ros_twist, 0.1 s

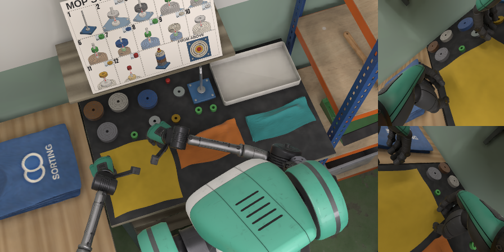R 476 82 86, -2 -1 -100, 90 43 -2, 26, tips 15 26 124, 21 67 125, 4 67 125, -12 68 122, -28 69 110. L 440 269 87, -3 -1 -100, -100 4 3, 26, tips 15 -26 124, 21 -67 125, 4 -68 125, -13 -68 121, -27 -70 109. Base. Camera -193 180 1709, 39 -13 -91, -39 -92 -4

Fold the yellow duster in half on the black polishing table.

right_twist: {linear: {x: -0.048, y: 0.013, z: -0.005}, angular: {x: 0.00, y: -0.08, z: -0.09}}
right_gripper: {position: 0.029}
right_thumb: {thumb_x: 0.000, thumb_y: -0.031, thumb_z: 0.005}
right_index: {index_x: 0.000, index_y: 0.015, index_z: -0.001}
right_middle: {middle_x: 0.000, middle_y: 0.019, middle_z: 0.000}
right_ring: {ring_x: 0.000, ring_y: 0.019, ring_z: 0.000}
right_little: {little_x: -0.001, little_y: 0.029, little_z: 0.000}
left_twist: {linear: {x: -0.005, y: -0.002, z: -0.007}, angular: {x: 0.00, y: -0.09, z: -0.17}}
left_gripper: {position: 0.031}
left_thumb: {thumb_x: 0.000, thumb_y: 0.031, thumb_z: 0.000}
left_index: {index_x: 0.000, index_y: -0.032, index_z: 0.000}
left_middle: {middle_x: 0.000, middle_y: -0.031, middle_z: 0.000}
left_ring: {ring_x: 0.000, ring_y: -0.038, ring_z: -0.007}
left_little: {little_x: 0.007, little_y: -0.032, little_z: 0.002}
cmd_vel: {linear: {x: 0.000, y: 0.000}, angular: {z: 0.00}}
